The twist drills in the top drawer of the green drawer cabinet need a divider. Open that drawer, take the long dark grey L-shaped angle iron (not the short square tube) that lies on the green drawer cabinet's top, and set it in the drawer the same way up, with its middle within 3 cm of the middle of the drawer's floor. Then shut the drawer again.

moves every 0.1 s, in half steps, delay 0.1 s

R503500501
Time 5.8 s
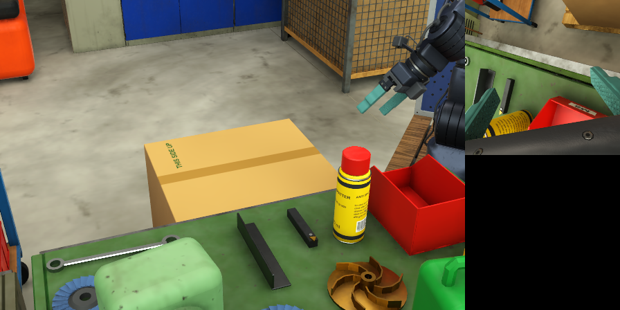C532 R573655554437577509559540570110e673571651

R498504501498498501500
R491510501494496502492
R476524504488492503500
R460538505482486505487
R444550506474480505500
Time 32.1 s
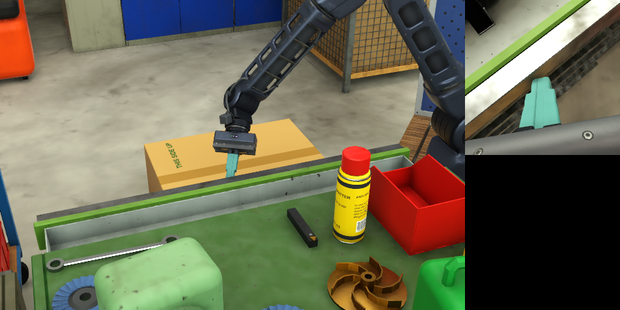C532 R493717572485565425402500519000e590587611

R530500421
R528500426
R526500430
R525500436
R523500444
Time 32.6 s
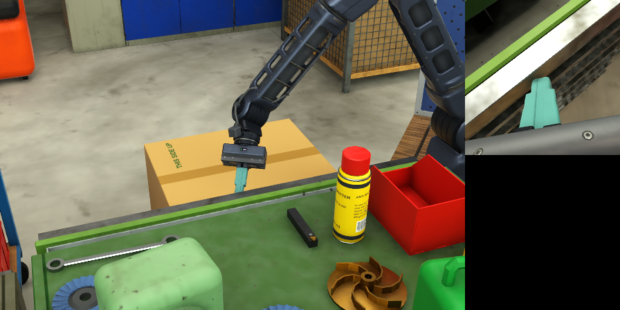C532 R498717557486565425402500519000e594586606

R519500449
R518500455
R517500460
R515500464
R515500471
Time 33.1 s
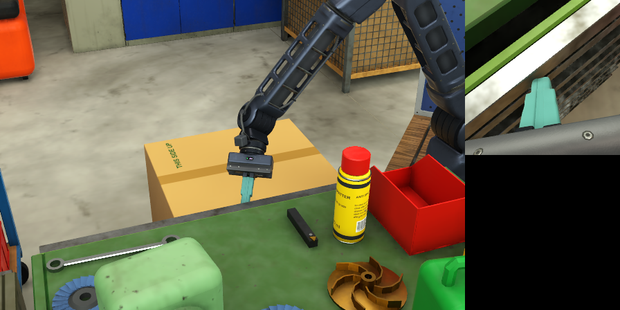C532 R501717547486564425402500519000e596586603

R512500478
R507500486
R503500491
hold
hold
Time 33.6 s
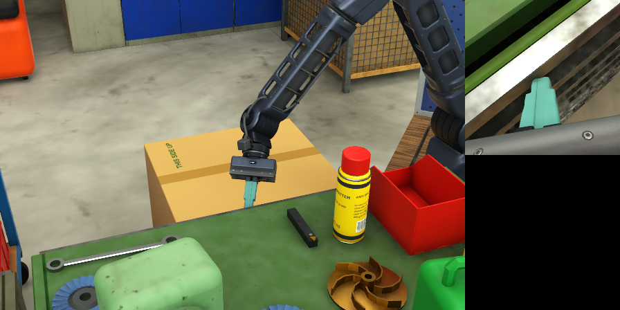C532 R502717544486565425402500519000e596585603

R500498500
R496496512500500500510
R488492536500500500507
R482488560500500500532
R477472577
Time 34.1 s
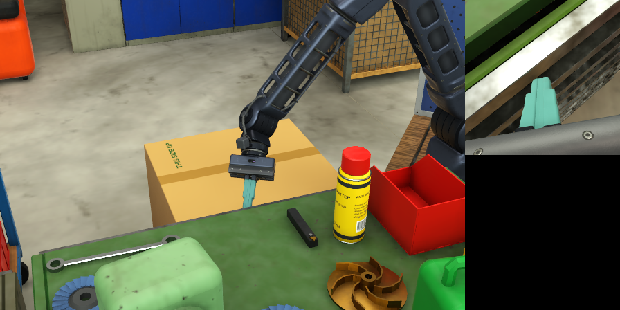C532 R501716548486565425402500518008e596585604

R475456583498502501540
R475440583498500501540
R476436580500500500540
R478436569500500500540
R482444560500500500533
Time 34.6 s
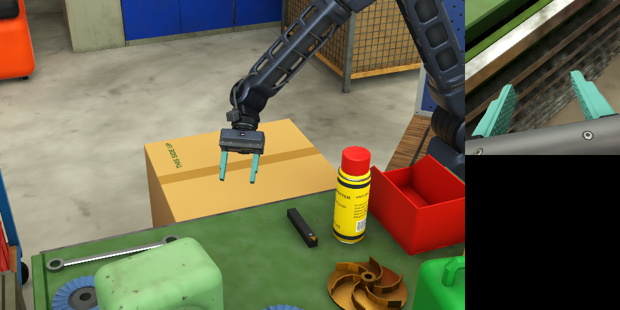C532 R494704567486564425402500519088e600582611

R488460544
R494474528
R499488513
R501496504
hold
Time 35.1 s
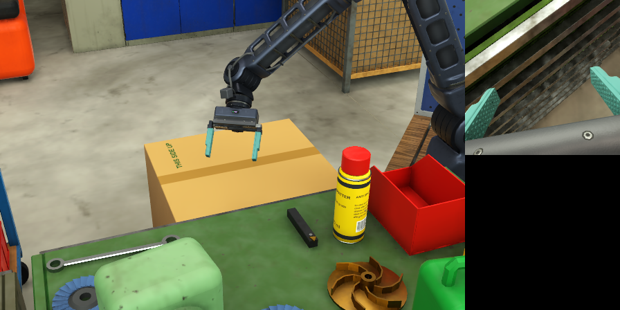C532 R492697575486564425402500519110e601581614

hold
hold
hold
hold
hold
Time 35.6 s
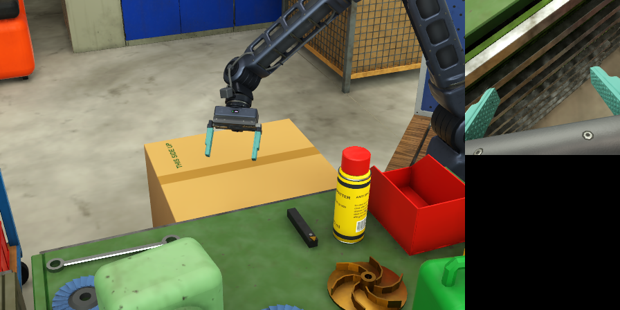C532 R492697575486564425402500519110e601581614

hold
hold
hold
hold
hold
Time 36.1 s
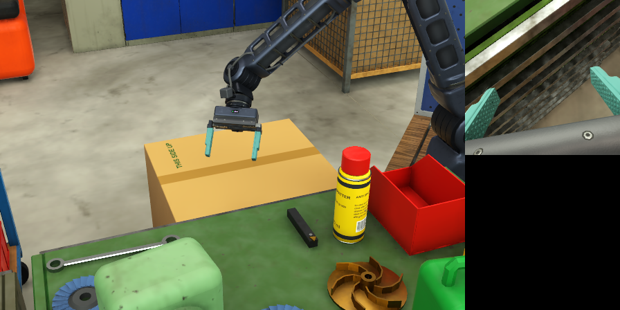C532 R492697575486564425402500519110e601581614

done
